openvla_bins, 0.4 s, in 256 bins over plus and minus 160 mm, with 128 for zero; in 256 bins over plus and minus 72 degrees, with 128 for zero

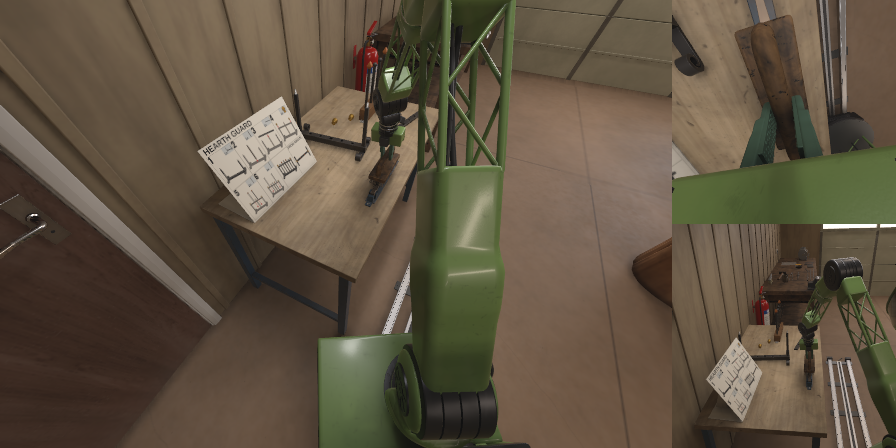R 199 -258 1008, 12 56 82, 89 32 -34, 21. Base. Camera 1488, 0 -62 -78

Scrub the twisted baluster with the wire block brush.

127 129 127 128 128 128 0 128 128 128
